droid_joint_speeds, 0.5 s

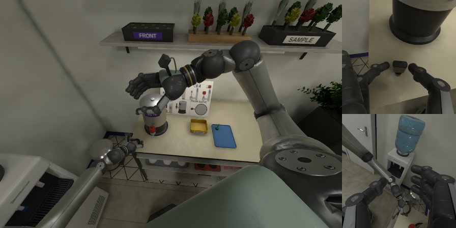R joints 47 52 -11 136 -66 21 163, 415 -59 549, 14 93 -35, 95 -3 30, 46, tips 0 -33 145, 23 31 146, 0 31 146, -23 31 146. L joints 25 24 -52 81 -18 -22 127, 616 -6 43, 57 -55 -61, -69 -73 1, 36, tips 0 28 144, 23 -96 135, 0 -26 146, -23 -96 135. Torso joints 857. Base. Head -25 47. Camera 127 -34 784, 62 -28 -73, -42 -91 0

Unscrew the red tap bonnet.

[0.47, 0.08, -0.68, -0.15, -0.20, -0.20, -0.25, 0.63, 0.000, 0.000, 0.000, 0.000, 0.000, 0.000, 0.000, 0.000, 0.000, 0.000, 0.000, 0.000, -0.03, 0.20, 0.13, 0.38, -0.19, -0.22, 0.21, 0.71, 0.000, -0.001, 0.002, 0.000, -0.005, -0.005, 0.000, 0.000, 0.000, 0.000, -0.004, -0.004, -0.001, 0.000, 0.000, 0.000, 0.00, 0.00]
